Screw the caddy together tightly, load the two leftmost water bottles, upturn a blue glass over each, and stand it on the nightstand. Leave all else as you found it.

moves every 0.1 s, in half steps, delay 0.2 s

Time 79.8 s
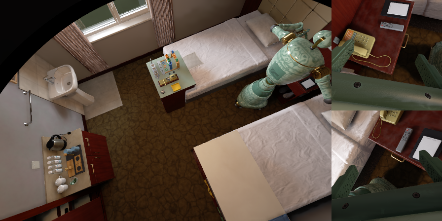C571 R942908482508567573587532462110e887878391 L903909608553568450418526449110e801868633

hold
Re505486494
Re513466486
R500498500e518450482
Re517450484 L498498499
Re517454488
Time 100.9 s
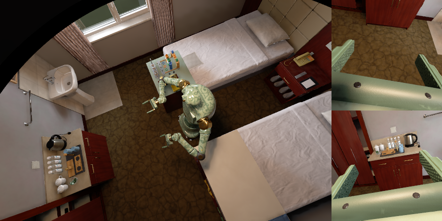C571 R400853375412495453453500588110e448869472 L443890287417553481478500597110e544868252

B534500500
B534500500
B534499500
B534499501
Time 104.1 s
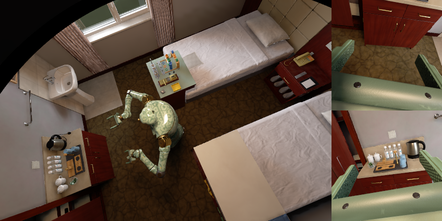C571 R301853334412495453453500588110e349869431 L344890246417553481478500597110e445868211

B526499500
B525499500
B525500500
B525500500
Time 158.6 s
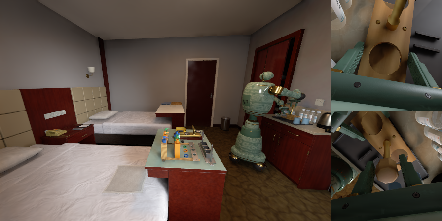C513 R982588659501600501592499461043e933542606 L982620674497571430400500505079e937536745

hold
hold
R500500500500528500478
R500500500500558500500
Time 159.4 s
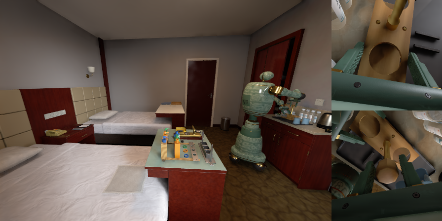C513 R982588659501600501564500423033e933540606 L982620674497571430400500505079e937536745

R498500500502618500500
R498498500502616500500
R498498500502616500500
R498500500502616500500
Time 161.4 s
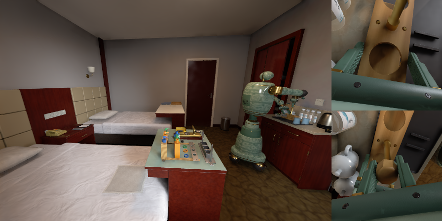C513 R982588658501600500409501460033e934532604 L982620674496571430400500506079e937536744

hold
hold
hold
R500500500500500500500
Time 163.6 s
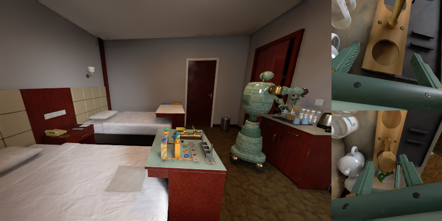C513 R982578658504600499406503466046e935525602 L983609680499570428400501502092e935528755

R484506478492470478500 L520460496478468496500
R482508478492470478500 L522458494476468496500
R482506480492470478500 L524460492478466496500
R482508482490468478500 L530460488480464496500
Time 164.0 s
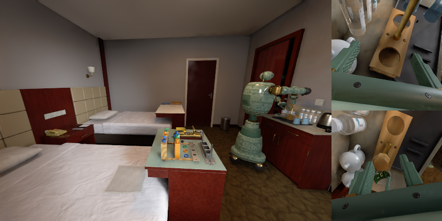C513 R978576654518598496415513448046e933526593 L987599681516559421402502482092e930528765

R482508480490470478500 L536462478484464498500
R482506480492470478500 L546464466490462498500
R482506480492470480500 L556468452498462502500
R482506482492470480500 L562472440504462506500
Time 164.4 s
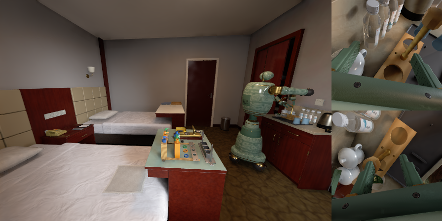C513 R975578651535594495432522430046e931529585 L994591678538548421410500457092e930530766

R482506482492470478500 L566478434510464508500
R482506482490470478500 L564484436514468508500
R480504482490470478500 L552486450512474506500
R480504484492470478500 L534490466508482504500
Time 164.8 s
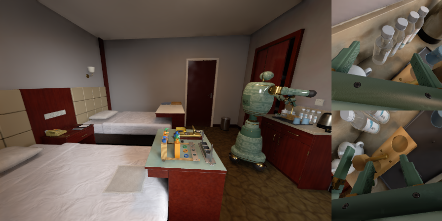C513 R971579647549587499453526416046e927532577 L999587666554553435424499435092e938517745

R480506486492470476500 L516494484506490502500
R480506484492470476500
R480504484490470478500 L500498500
R478506484490470478500
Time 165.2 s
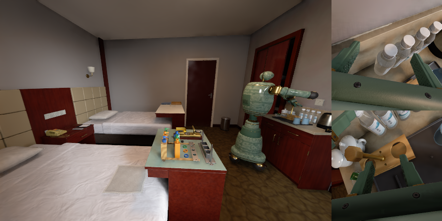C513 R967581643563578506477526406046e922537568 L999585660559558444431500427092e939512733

R480504486492470478500
R478506484492470478500
R480504484492470478500
R478506486490470478500
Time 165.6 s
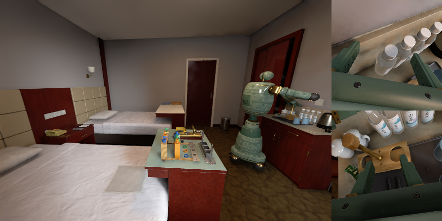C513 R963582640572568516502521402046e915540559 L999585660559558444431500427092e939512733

R478504486490470478500
R476506486492468478500
R476504484492468478500
R478504486492470478500
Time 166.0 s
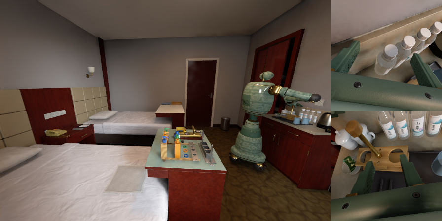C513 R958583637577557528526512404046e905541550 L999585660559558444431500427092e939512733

R480504490494476482500
R486504492496482486500
R492500496498490492500
hold
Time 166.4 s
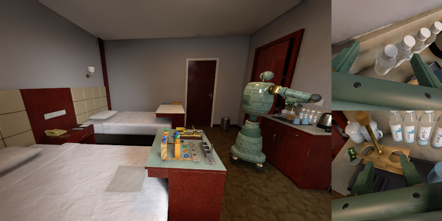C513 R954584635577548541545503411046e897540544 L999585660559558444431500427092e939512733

hold
R500500500
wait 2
L498498500
hold
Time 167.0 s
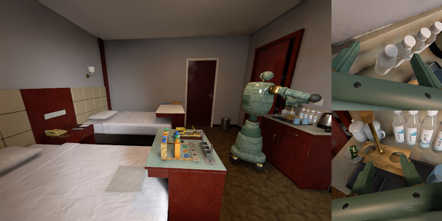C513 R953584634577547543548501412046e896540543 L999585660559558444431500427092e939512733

hold
L500500498500500500460
L504510484498500500460
L510524468498502500463
L516538462
L518544466
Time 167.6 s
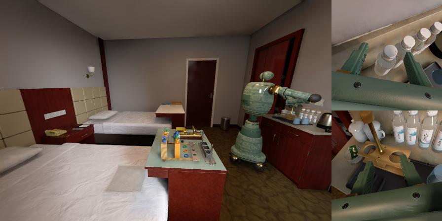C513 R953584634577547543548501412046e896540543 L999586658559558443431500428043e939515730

L514544476
L512538484
L506522492
hold
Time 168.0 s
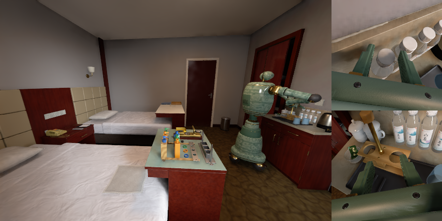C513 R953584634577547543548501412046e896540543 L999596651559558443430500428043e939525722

hold
L502502498
L502502498500500500484
hold
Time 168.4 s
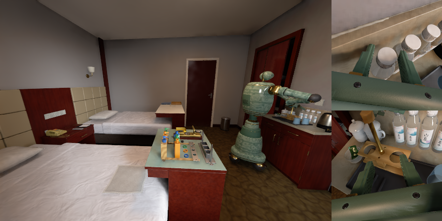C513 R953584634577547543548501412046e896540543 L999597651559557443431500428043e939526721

hold
hold
L498498502500502500495
L494478508
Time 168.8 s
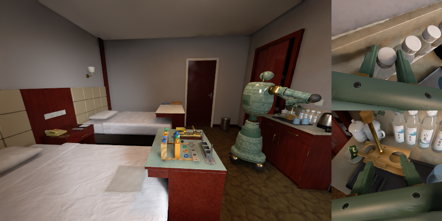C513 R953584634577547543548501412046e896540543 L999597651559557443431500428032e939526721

L490450516
L484418528
L474402540500498500500
L462410548498494502500e486406566
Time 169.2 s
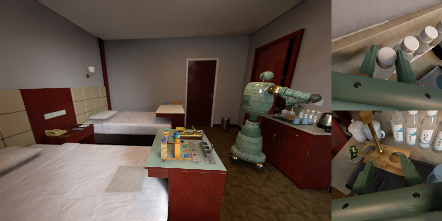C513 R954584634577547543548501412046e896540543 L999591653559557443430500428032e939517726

L450426554496488502500e480424578
L432462558492482504500e482458584
L420484560490476506500e480480590
L414504560490474508500e482504586
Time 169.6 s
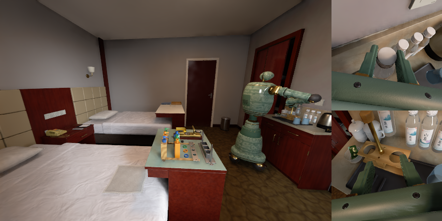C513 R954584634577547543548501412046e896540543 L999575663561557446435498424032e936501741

L418508558490474506500e482524584
L436508546492478504500e484530568
L454506532494484504500e490522544
L476500516e494508520
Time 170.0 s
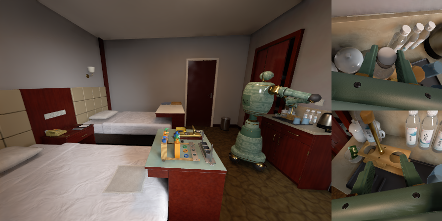C513 R953584634577547543548501412046e896540543 L992577675568557454450490414032e932505757

Le498502508
L498496500498500500500
hold
L498498500
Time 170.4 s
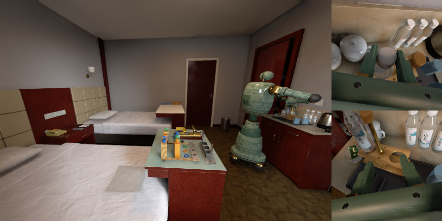C513 R953584634577547543548501412046e896540543 L988577678569557456454488412032e931506760

L496502502
L494504502500500498500
L496506502
L496506502500500498500
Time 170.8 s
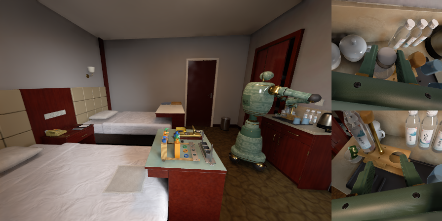C513 R953584634577547543548501412046e896540543 L988578678569557456454488412032e931507760

L498506504
L500506504
L502504506
L502504508
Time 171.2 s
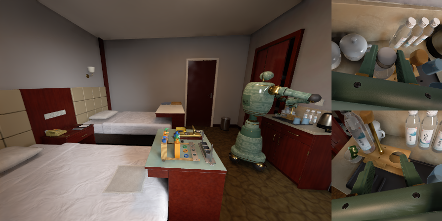C513 R953584634577547543548501412046e896540543 L987580678570556456454488412032e932509761

L500506506
L498508502
L498508498500500498500
L498508496502500498500
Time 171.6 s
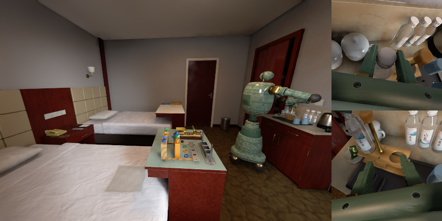C513 R953584634577547543548501412046e896540543 L988581679570556456454488412032e932510761

L496506496
L496506496502500498500
L496506496502500498500
L496508494502500498500
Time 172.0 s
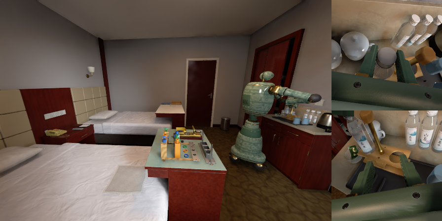C513 R953584634577547543548501412046e896540543 L987583679571556457454490412032e932512760

L496508494502500498500
L494508494504500498500
L496506496504500498500
L496506496
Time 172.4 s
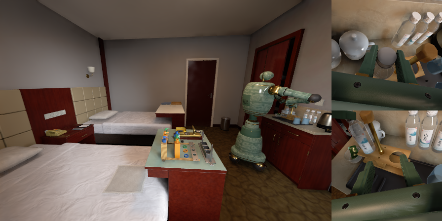C513 R953584634577547543548501412046e896540543 L987585677571556458454492412032e933513758

L496506496502500498500
L496506496504500498500e504514492
L496508494504500498500e502518500
L496508494502500498500e502520498
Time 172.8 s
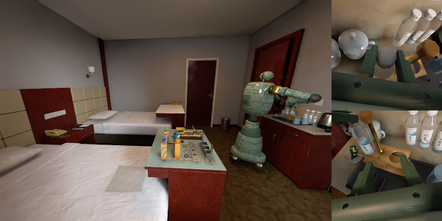C513 R953584634577547543548501412046e896540543 L986587676572556459454495411032e934515757

L496506496502500498500e502514496
L494508496504500498500
L496506496
L496506496502500498500
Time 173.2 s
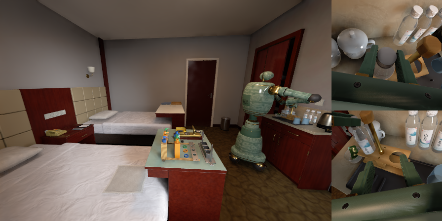C513 R953584634577547543548501412046e896540543 L986589675573557461454497411032e935518756

L496506496502500498500
L496508498502500498500
L498510498
L498508498
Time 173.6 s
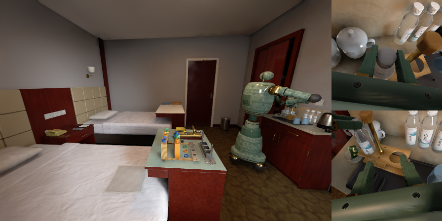C513 R953584634577547543548501412046e896540543 L985591674574556462454500411032e935520754

L498502500
L498500500500500500500
hold
hold
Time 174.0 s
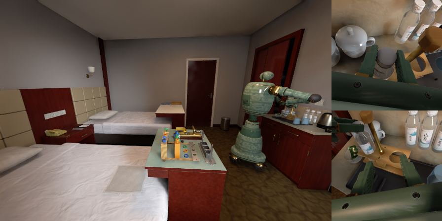C513 R953584634577547543548501412046e896540543 L985593674574556462454500411032e935521754

R500500500500500500497 L498500500500500500514
hold
hold
R498498500
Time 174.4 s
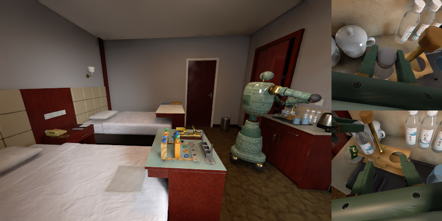C513 R954584634577547543548501412043e896540543 L985593674574556462454501411046e935521754

R502498500 L498496502
R526498500498504500500 L490476508
R554498502498508502500 L480454516
R584498506498512504500 L470442538500502498500
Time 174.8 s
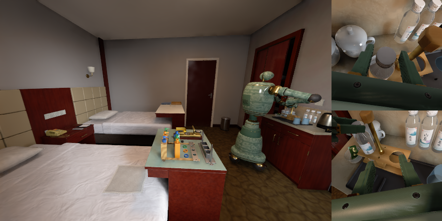C513 R954584634577547543548501412043e897540544 L985592674574556463454501411046e935520755

R602498506498514506500 L464446560498504498500
R610498506498514506500 L448464564496506496500e454494588
R612496504498516506500 L432484552496508494500e450530590
R612498504498516506500 L416506528494512492500e458550568
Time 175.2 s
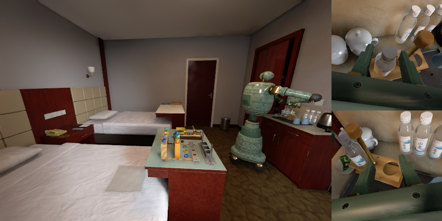C513 R973584635579550535540501408043e908538551 L978581683574555461453501412046e928513769

R614498504496516506500 L408518508494512490500e472554542
R614498504496516506500 L422522496494510490500
R606498502498516506500 L444518494496508494500
R584498502498512506500 L472508496
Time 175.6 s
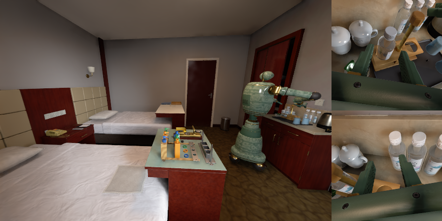C513 R996584636580554525529501404043e920535564 L961583688573549453446500416046e922524779

R562496502498508504500 L488502498498502500500
R530498500
R510500498500502500500
hold
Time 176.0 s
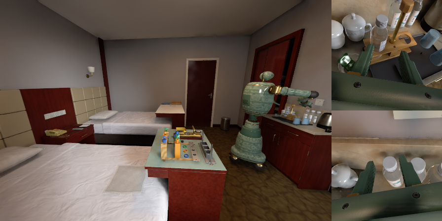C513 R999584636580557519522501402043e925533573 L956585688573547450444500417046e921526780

R498498500
R500502502
R506516502
R512532504
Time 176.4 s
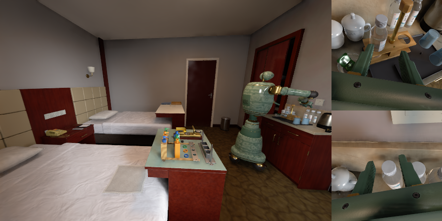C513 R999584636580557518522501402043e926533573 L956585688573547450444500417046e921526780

R516542504
R518544504
R516540504
R512534504500502500500
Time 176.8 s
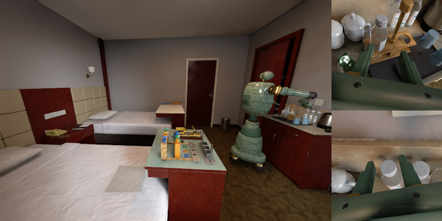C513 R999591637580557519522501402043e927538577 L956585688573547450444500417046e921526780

R506518502
hold
R500498500
hold
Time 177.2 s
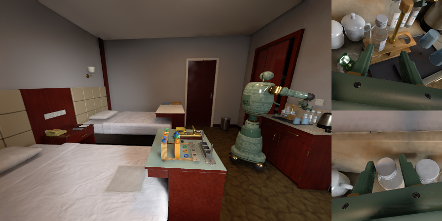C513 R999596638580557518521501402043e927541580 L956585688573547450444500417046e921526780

R498500500500500500484
hold
hold
hold
R498496500
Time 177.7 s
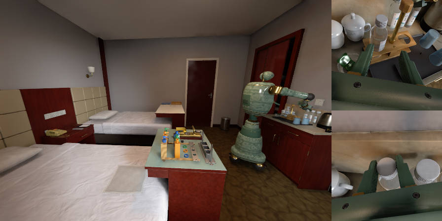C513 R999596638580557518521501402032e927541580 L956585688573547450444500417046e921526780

R494478506e502484496
R486454510e502466488
R476426518
R466414524
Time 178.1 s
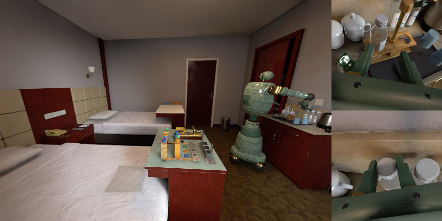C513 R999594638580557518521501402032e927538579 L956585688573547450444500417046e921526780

R456414524502496500500
R446426518504494500500
R432452506508490500500
R418478498510484502500
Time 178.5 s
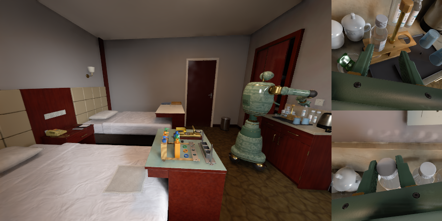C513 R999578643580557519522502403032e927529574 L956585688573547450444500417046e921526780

R412500490512482504500
R416508486512482504500
R430510488510486502500
R452506492506490500500
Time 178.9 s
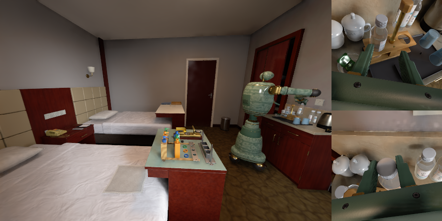C513 R994575642576557531532509406032e918529561 L956585688573547450444500417046e921526780

R476502496502494500500
R492500498
hold
hold
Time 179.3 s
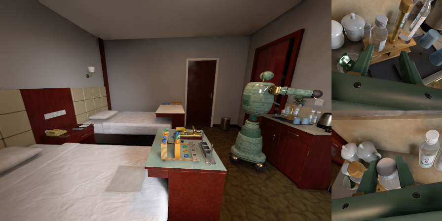C513 R985576640573557538538513408032e915530556 L956585688573547450444500417046e921526780

R498498502502500500500
R498502502502500502500
R498506502500500504500
R498508502
